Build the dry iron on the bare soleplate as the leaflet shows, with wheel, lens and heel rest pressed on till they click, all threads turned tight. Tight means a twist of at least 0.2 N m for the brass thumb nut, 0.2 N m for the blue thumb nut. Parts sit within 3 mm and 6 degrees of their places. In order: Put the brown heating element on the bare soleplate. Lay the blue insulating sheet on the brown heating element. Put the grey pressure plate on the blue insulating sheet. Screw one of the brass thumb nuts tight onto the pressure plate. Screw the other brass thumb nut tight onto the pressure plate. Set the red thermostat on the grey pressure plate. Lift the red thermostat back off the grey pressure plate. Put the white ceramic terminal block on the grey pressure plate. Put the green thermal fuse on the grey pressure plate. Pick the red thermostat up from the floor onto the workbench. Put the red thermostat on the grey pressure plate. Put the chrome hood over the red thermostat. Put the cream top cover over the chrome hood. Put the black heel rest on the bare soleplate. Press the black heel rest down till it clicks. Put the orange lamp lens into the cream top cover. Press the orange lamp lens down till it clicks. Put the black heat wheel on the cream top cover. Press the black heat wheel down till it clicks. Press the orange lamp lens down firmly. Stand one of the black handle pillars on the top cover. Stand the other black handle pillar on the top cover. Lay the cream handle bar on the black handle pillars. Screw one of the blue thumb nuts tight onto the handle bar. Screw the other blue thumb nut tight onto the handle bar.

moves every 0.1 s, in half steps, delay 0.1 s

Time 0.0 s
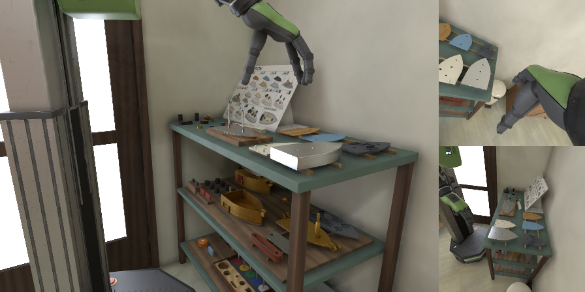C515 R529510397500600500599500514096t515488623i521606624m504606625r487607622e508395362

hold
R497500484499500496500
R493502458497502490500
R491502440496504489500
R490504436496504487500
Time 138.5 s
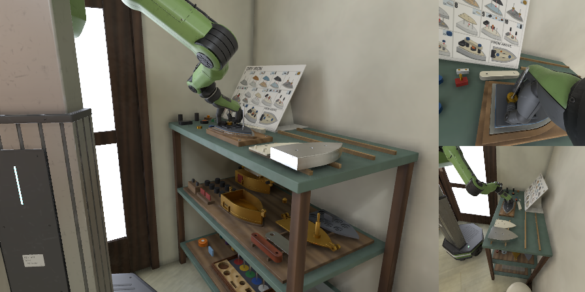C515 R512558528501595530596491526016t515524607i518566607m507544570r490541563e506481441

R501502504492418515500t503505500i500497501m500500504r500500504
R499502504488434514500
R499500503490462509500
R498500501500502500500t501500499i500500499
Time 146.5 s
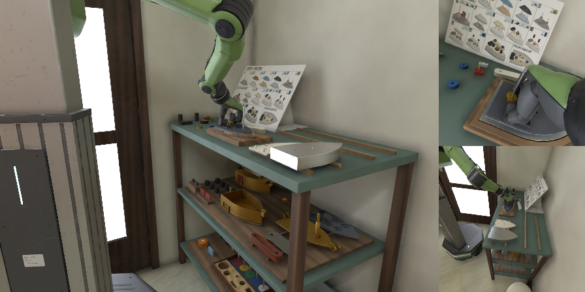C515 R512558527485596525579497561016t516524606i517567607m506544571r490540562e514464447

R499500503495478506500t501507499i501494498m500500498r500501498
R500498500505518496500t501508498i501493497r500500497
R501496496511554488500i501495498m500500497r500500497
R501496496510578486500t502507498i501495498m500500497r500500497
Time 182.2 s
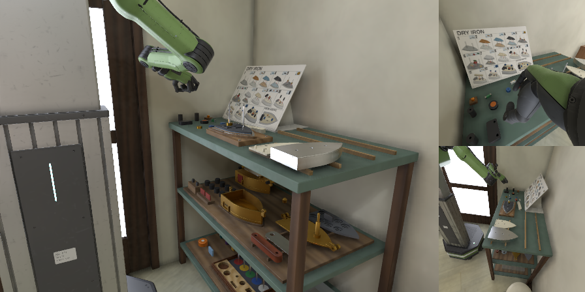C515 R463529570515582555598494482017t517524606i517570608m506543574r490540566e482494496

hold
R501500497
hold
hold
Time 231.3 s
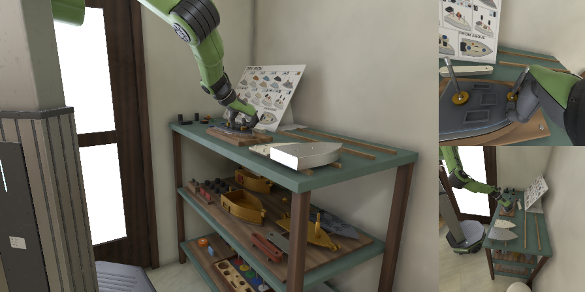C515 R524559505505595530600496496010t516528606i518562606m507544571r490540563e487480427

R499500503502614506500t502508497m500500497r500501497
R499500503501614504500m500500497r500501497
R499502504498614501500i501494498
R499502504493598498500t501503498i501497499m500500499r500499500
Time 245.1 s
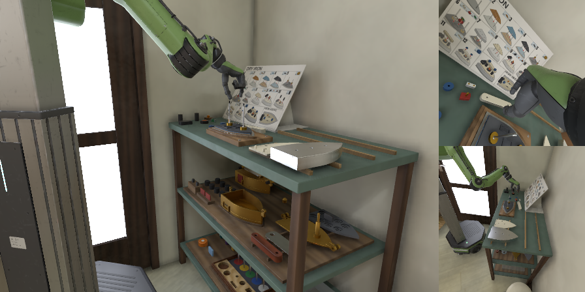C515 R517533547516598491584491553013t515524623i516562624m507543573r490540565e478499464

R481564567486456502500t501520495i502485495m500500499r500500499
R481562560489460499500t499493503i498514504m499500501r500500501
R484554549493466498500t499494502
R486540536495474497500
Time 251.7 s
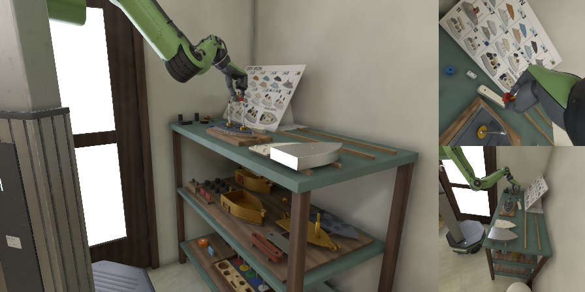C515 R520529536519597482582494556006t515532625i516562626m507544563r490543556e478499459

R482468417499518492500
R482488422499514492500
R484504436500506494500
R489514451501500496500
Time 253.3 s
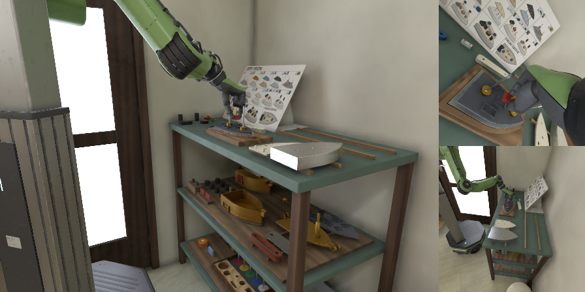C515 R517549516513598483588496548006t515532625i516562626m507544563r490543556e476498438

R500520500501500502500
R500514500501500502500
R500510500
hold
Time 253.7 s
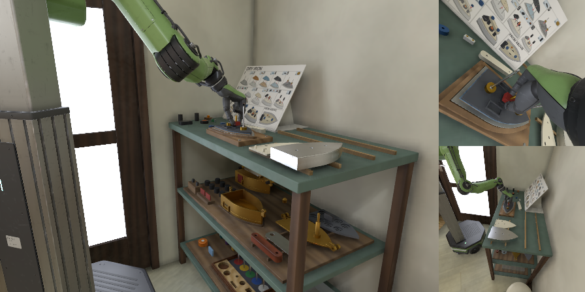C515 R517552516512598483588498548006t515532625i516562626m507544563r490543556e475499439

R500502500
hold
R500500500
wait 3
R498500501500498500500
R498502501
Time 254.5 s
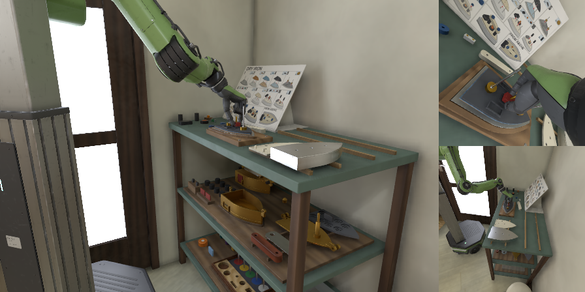C515 R517553516512598484587498549006t515532625i516562626m507544563r490543556e475499439

R500506500
R500506500
R500504500
hold
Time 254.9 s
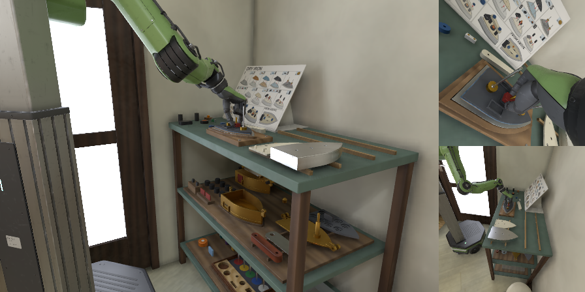C515 R517554516511598484587498549006t515532625i516562626m507544563r490543556e475499439

Rt502510498m500501499r500501499
R498500501
hold
hold
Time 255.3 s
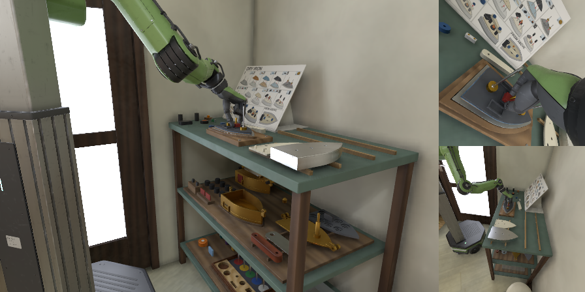C515 R517554516511598484587498549007t516531625i516561626m507545563r490544555e475499439

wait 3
R498500501500500500500
hold
hold
Rt500507498i501491497
Rt500503499i500497499
Rt500499500i500501500
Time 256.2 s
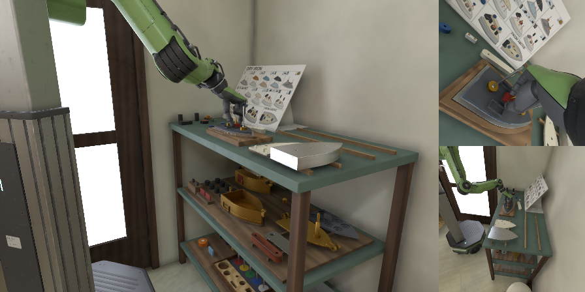C515 R517554516511598484587498549007t515531625i515562626m507545563r490544555e475499439

Rt500498500i500502500
Rt500496500i500503500
Rt501495500i500503500
Rt500493500i500505499m500499505r500498504
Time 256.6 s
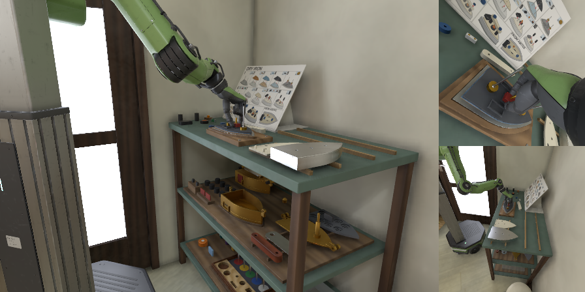C515 R517554516511598484587498549010t515530624i515565626m507545563r490544555e475499439

Rt500493500i500503499m500499504r500499505
Rt500492500i500501499m500499508r500499505
Rm500499507r500499506
Rt500492501
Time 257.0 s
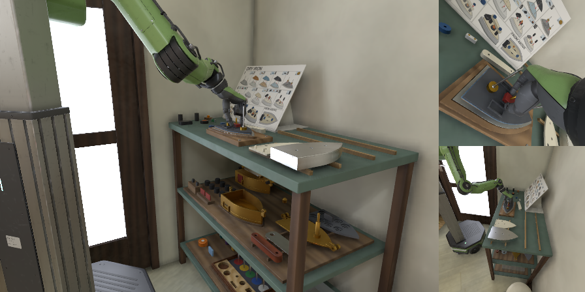C515 R517554516511598484587498549012t515529623i515568625m507544569r490542561e475499439

Rt500501500i500496499m499500503r500498504
Rt501515496i502484495m500500499r500499500
Rt503528490i504471489m500500497r500500497
R500498500t504531487i505471487
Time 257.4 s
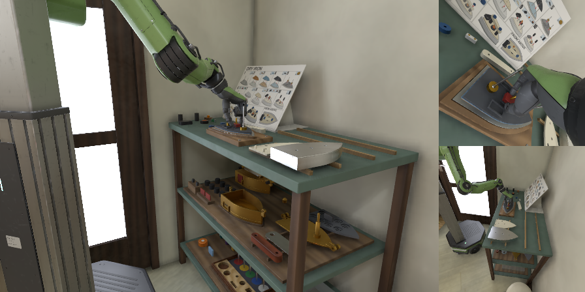C515 R517554516511598484587498549007t515531623i516563624m506543573r490540565e474499439

R500496500t503522492i503479492m500500497r500500497
R498494501t502515495i501485495m500500497r500500497
R498488501t501507498i500493498m500500497
R500482500499502498500t500498501i500502501m500500497r500501497
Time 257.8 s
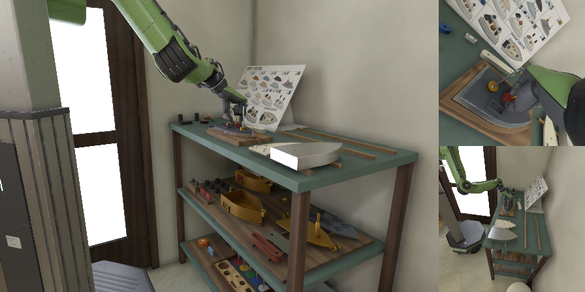C515 R516553516511598484587498549005t515533623i515562624m507543568r490541560e475499439

R500476500501502497500m500500497r500501497
R500470500501500496500m500501498r500501499
R500466500499500496500t500503500i500498500m500501500r500501501
R498464501499502496500t500502500i500498500m500500502r500500503
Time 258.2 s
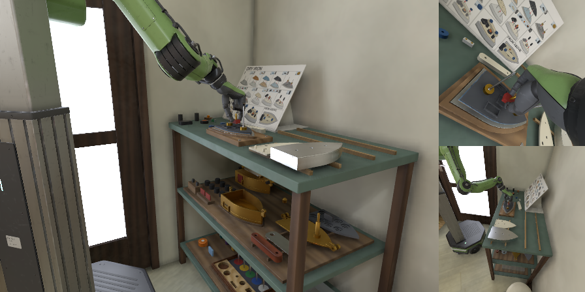C515 R517547516514598484587496548009t515530624i516564625m507544565r490542557e477497438

R498460501498502494500i500499500m500500504
R498456501498502494500i500498500r500499503
R498454501498502494500m500500503
R498452501498502494500m500500502r500499502
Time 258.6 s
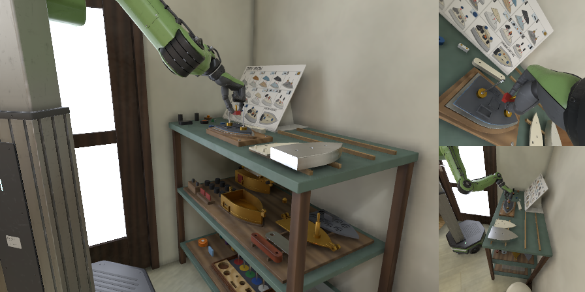C515 R516539516517597483588493547008t515531624i515564625m507544568r490541561e480495438

R500452500498502494500m499500502r500500502
R500456500498502494500r500500502
R500474500m500500502
R500492500
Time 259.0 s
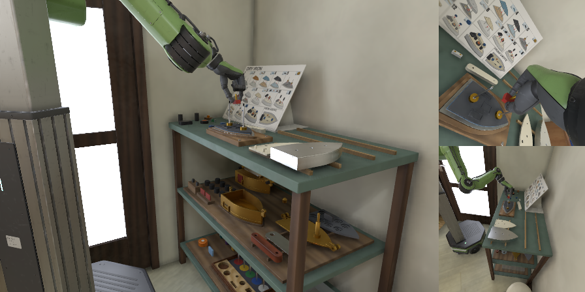C515 R516529516521596481588489546008t515531624i515564625m506544571r490541563e483492439

hold
hold
R498494501
R498484501e500486500
R500474500e500474500
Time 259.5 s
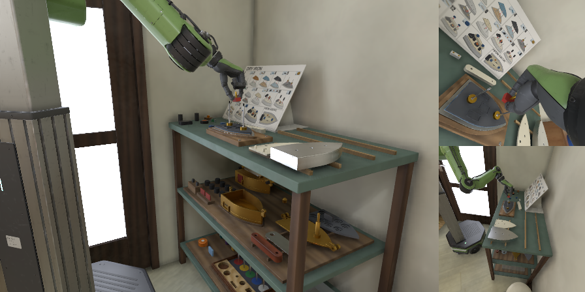C515 R516529516521596481588489546008t515531624i515564625m507544572r490541564e483493439

R502476499e500474500
hold
Rt500501500
hold
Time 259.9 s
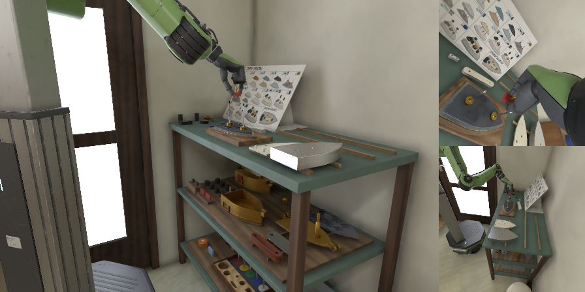C515 R516524516521596481588489546008t515531624i515564625m507544572r490541564e483488439

Ri500499500
hold
B500500501
Rt500502500 B500500508
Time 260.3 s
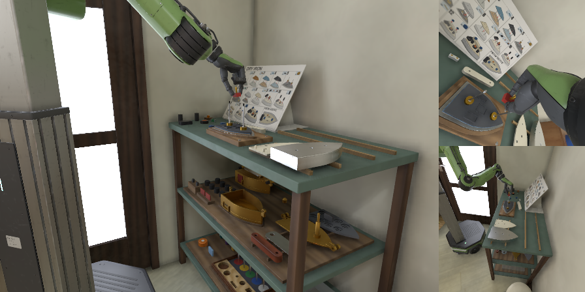C515 R516525516521596481588489546008t515531624i515564626m507544572r490541564e483488440

Ri500498500 B500500522
R499500503i500498499 B500500538
B500500551
B500500561
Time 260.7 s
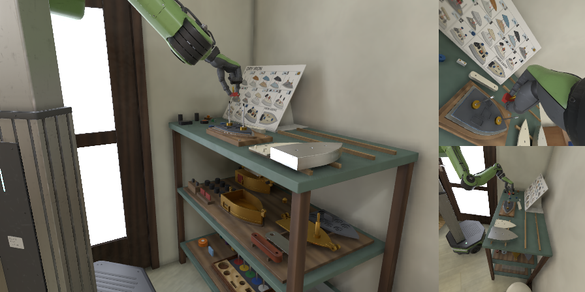C515 R513525524522596482585489551008t515531625i515564626m507544572r490541564e483488446

R498498501 B500500569
R498498501 B500500573
B500500574
B500500571
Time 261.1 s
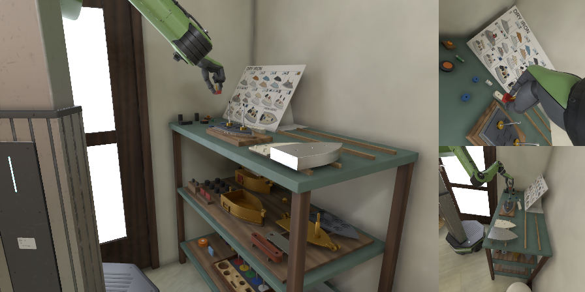C515 R496525549525596487574490567008t515531625i515564625m507544572r490541564e482488466

B500500565
B500500557
B500500546
B500500532
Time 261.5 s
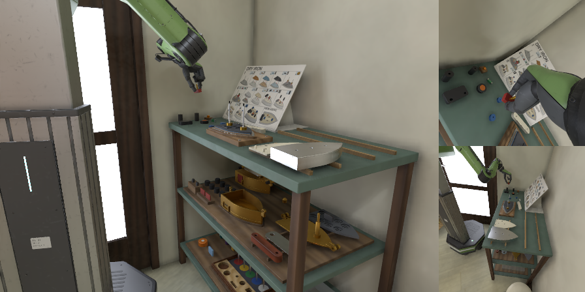C515 R472525571527596493558490581008t515531625i515564625m507544572r490541564e477488489

R501500497 B500500517
hold
hold
hold
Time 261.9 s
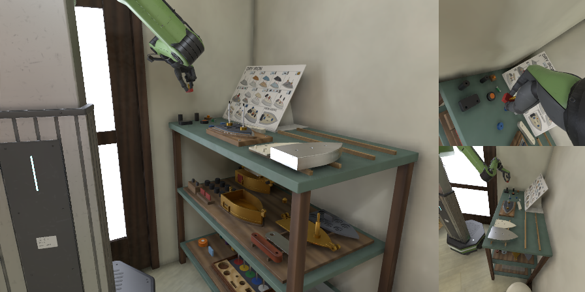C515 R467525575528596494554490584008t515531625i515564625m507544572r490541564e476488492

R500500500
hold
hold
R523508499506518505500t500501500i500499500
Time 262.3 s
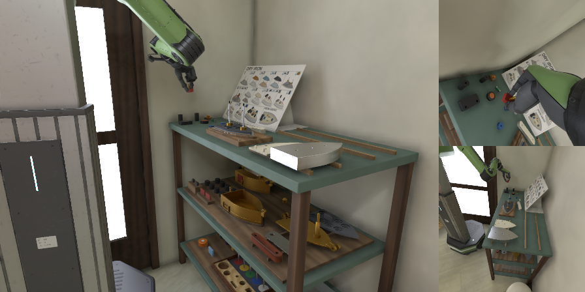C515 R467525575528596494554489583008t515531625i515564625m507544572r490541564e476488492

R546516498511538507500t501500500i500499500
R554522498513544508500t500498500i500502500
R554522498514544506500t500497500i500503500
R554522498514544506500t500496500i500505500
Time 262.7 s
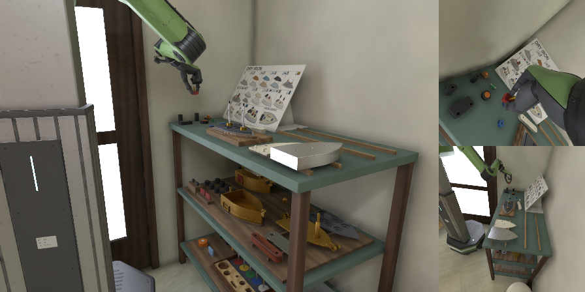C515 R476528575522597495574487566010t515529625i515564625m507544572r490541564e478486492

R551522496516546505500t500490500i500510500m500500501r500500501
R549522495516546505500t500491500i500508500
R549522495516544503500m500500502r500499502
R547524496516544503500
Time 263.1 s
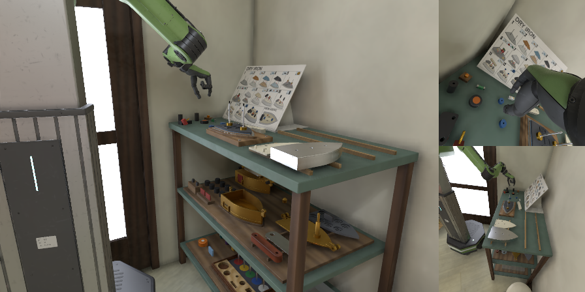C515 R486534574517599500592484536023t515520625i515574625m507544573r490541564e477486494

R544524494516544503500
R542524495516544503500
R542526495515544502500
R542526493515544502500
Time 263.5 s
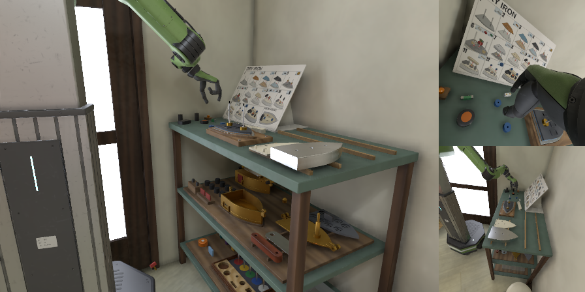C515 R496539574515599507599485502025t515519625i515574625m507544574r490540566e475487497

R540526494515544502500
R536528495515544502500
R536528495517544501500
R534526495516544499500
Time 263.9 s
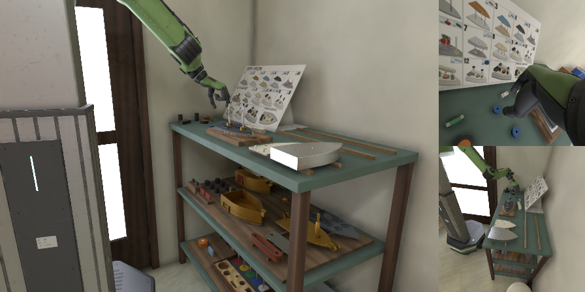C515 R503545573517598512595487472025t515519625i515574625m507544574r490540566e473489501

R534526494515544500500
R530526495515542500500
R526524496514538498500
R522518495512530498500
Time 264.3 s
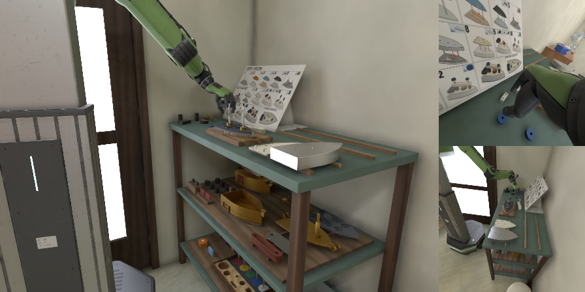C515 R511551572522596517581492442025t515519625i515574625m507544574r490540566e469489508

R515514495508522499500
R508506498504512499500
hold
hold
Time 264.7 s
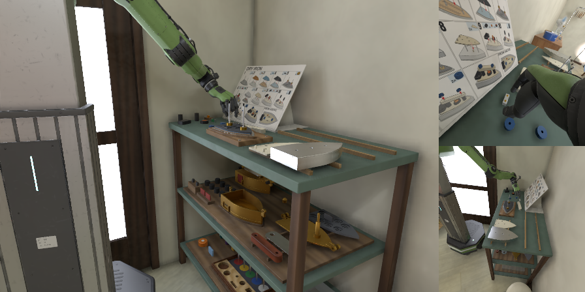C515 R514554572526595519569496428025t515519625i515574625m507544574r490540566e467488513

R499500498500500500500
R501502497
R513516494
R525528488
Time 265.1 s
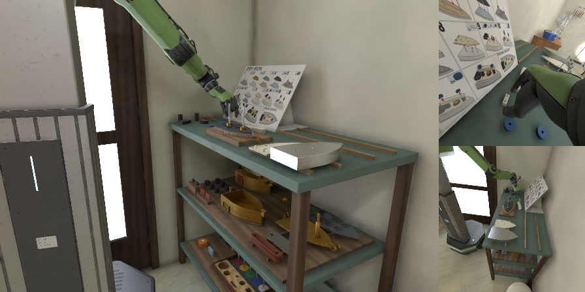C515 R515555571526595519569496428025t515519625i515574625m507544574r490540566e467488513

R524528488
R517520493501500502500
R508518498503500501500
R502518499503500501500
